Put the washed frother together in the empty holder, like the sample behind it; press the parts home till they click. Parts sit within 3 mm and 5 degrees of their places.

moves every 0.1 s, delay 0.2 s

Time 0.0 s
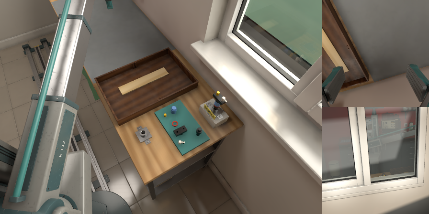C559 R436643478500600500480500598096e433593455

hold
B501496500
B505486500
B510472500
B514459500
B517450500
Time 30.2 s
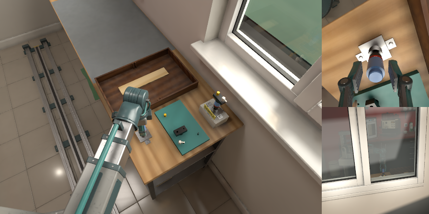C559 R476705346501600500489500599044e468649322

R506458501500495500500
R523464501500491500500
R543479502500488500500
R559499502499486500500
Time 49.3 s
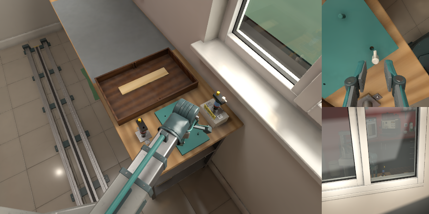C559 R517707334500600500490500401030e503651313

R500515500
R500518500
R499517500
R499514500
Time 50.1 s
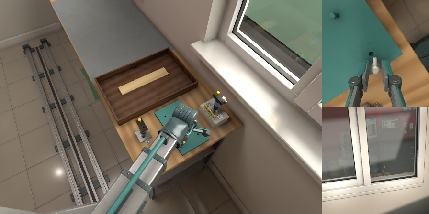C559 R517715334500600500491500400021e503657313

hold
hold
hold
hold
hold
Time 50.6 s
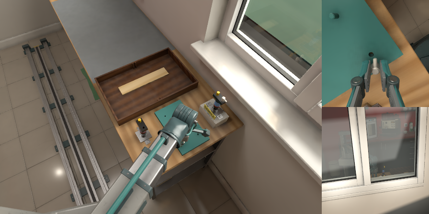C559 R517715334500600500491500400014e503657313

hold
hold
R499494500
R498488501500502500500
R493478502500508500500
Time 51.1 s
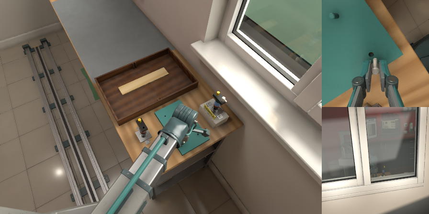C559 R517715334500600500491500400013e503657313

R487472503500515500500
R480470504500520500500
R475472505500522501500
R471474506500522501500
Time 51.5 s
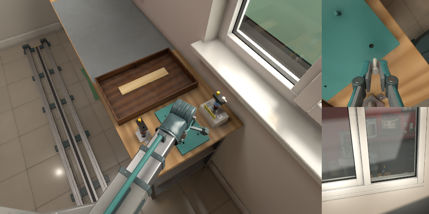C559 R514708334501600500480500402013e501652313

R469477507500522501500
R467478507500523500500
R466480508500523500500
R466480508500523500500
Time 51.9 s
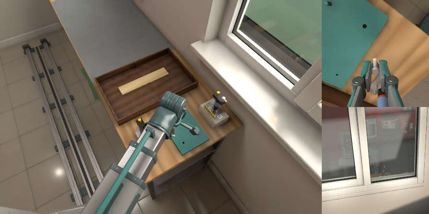C559 R504699336500600500456500410013e494645314

R466480508500522501500
R466480508500522501500
R465481507500523501500
R464485508500523500500
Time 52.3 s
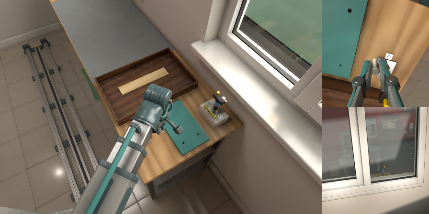C559 R493692339501600500434501425013e484639316

R465489508500522500500
R472497506500515500500
R482504504500509501500
R491506502
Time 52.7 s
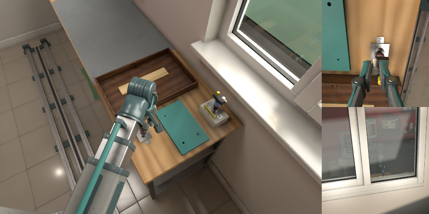C559 R481687341501600500417501445013e474634318

hold
hold
hold
R500501500
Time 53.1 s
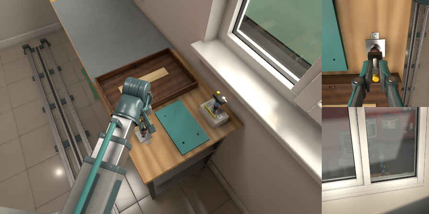C559 R478688342500600500414500449013e470635318

R500502500500499500500
R500504500
R500506500
R500507500
R500507500
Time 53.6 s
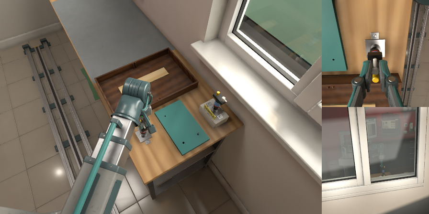C559 R478689342500600500414500449013e470636318

R500507500
R500507500
R500507500
R500507500
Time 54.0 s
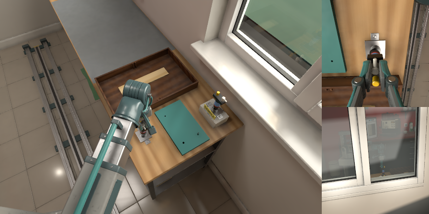C559 R478692342500600500414500448013e470638318

R500506500
R500505500
R500504501
R500503501
R500501501
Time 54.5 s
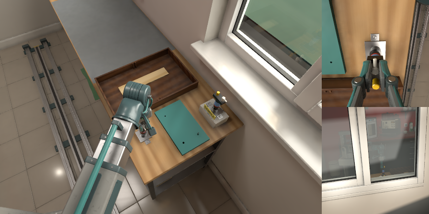C559 R478693342500600500414500448013e470639318

R500499500
R500497500
hold
hold
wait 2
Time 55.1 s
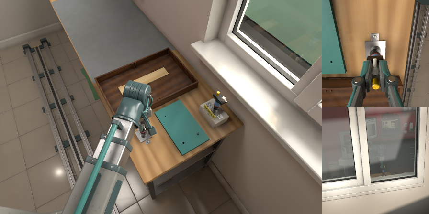C559 R478693342500600500414500448013e470639318

R500501500
R500502500
R500503500
R500502500500499500515
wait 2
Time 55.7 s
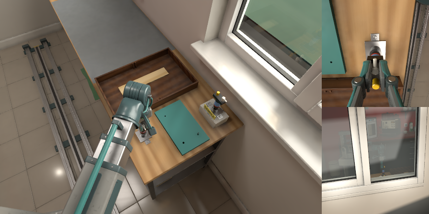C559 R478693342500600500414500448013e470639318

hold
hold
hold
hold
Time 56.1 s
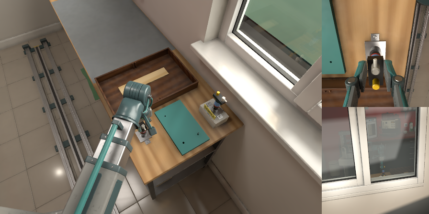C559 R478693342500600500415500448028e470639318

hold
R500495500
R500489500
R500478500
R500467500
R498456496
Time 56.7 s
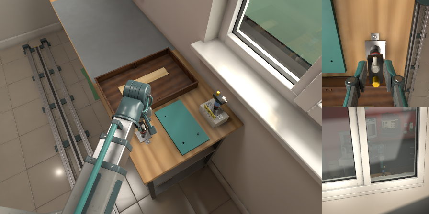C559 R478691342500600500415500448028e470638318

R496450492
R494452486
R493458483
R493470484
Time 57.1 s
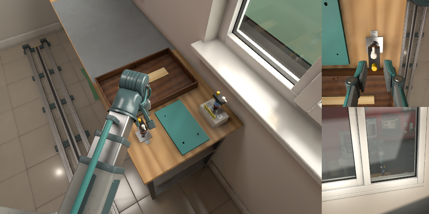C559 R477677341500600500415500448028e470627318

R495480487
R497490493
R499496497
hold
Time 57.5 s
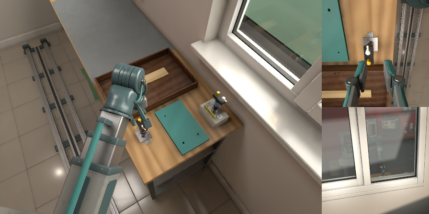C559 R475667336500600500415500448028e468618313

hold
hold
hold
hold
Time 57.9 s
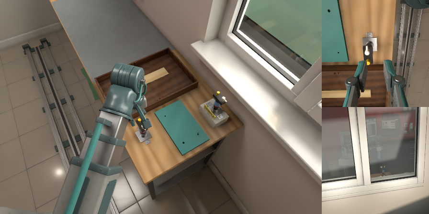C559 R475666335500600500415500448028e468617313

hold
hold
hold
hold
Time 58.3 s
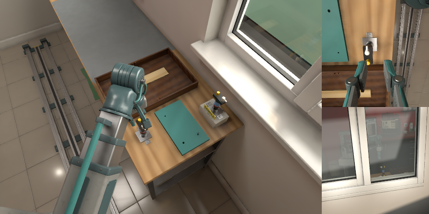C559 R475666335500600500415500448028e468617313

done
